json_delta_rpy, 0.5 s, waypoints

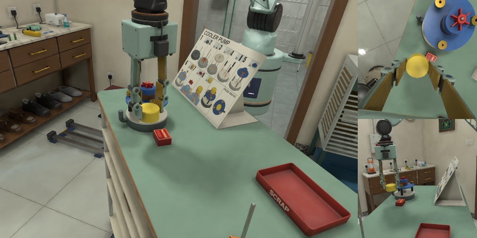R 894 -226 138, -2 0 -100, -86 50 2, 62. Camera 1507 66 499, -82 -26 -50, -35 93 8

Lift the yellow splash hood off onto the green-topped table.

{"arm": {"position": {"x": 67.0, "y": 35.9, "z": -87.4}, "rotation": {"roll": 0.1, "pitch": -1.3, "yaw": 0.0}, "grip": 0.30}}
